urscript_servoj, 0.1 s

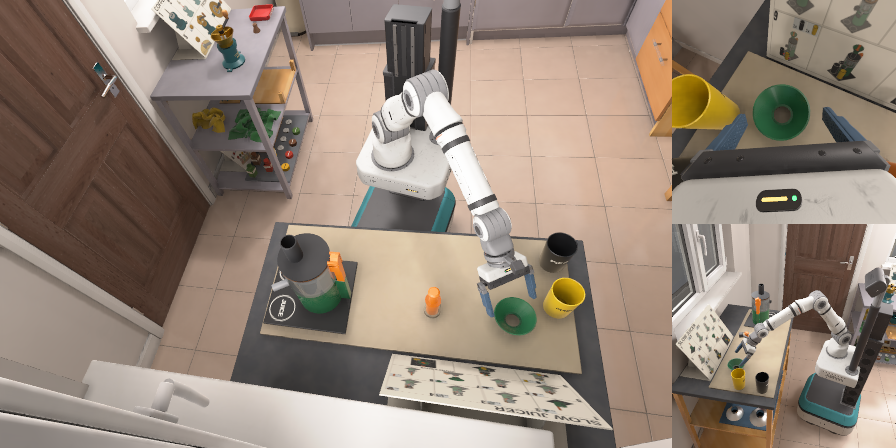R joints -44 32 85 -1 24 0, 584 510 104, 45 43 -78, 70 -71 1, 110. Torso joints 331. Camera 1062 407 1153, -44 -34 -83, -39 91 -16
servoj([-0.7732, 0.5667, 1.4905, -0.0152, 0.4105, 0.0015])
rq_move(1)
set_torso([0.331])

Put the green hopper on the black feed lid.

servoj([-0.7782, 0.5897, 1.4736, 0.0029, 0.4010, -0.0152])
